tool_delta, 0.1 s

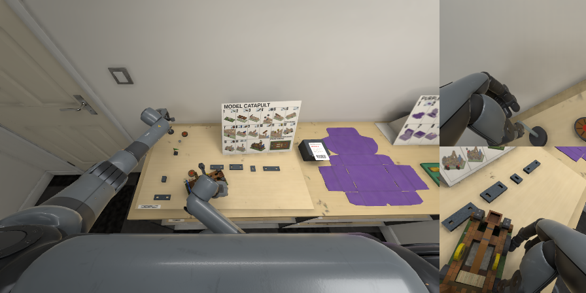R -32 712 227, -40 91 12, 91 37 18, 31, tips 16 14 123, 26 79 125, 6 43 74, -13 40 66. L -321 655 623, -2 99 17, 17 17 -97, 18, tips 17 -29 124, 25 -64 124, 6 -64 125, -13 -40 67. Base. Head 0 56. Camera 773, 0 83 56, 100 0 0

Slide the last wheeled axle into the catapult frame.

R500500500500500500501t500499500i500500499m500500500r500500500 L497498510500500500501t500500500i500500500m500500499r500500500 B500500500
